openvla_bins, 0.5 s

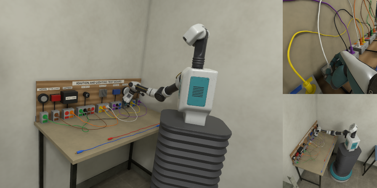R -147 102 1773, -30 57 77, -50 59 -63, 0, tips 23 36 106, 19 58 108, 7 45 63, -10 43 56, -22 42 51. Base. Camera 555, 12 -97 -22

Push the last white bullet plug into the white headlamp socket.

132 131 123 133 151 144 9 130 108 140 125 147 141 128 128 128 128 128 128 128 128 128 128 128 128
